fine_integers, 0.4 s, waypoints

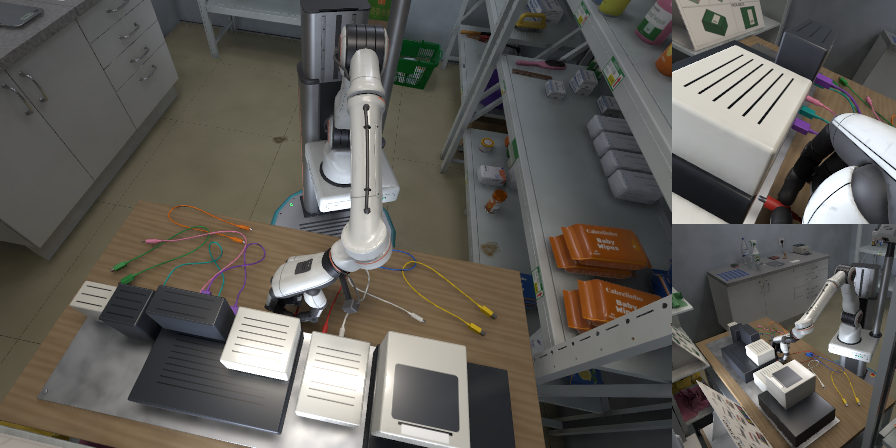R 599 -262 33, 24 -9 -97, -37 -93 0, 0, tips 26 52 155, 26 78 157, 9 64 89, -15 61 79, -32 60 72. Base. Camera 866 -269 810, -54 18 -82, 23 97 5
59939,-26179,3293,30162,-5730,3961,0,2550,5219,15464,2608,7761,15684,939,6409,8859,-1458,6145,7915,-3181,6000,7199,0,0,0

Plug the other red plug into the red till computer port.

59958,-26220,3313,30153,-5738,4058,0,2711,5949,15075,2718,7167,15386,938,6382,8796,-1493,6144,7882,-3081,5989,7167,-1,3,0
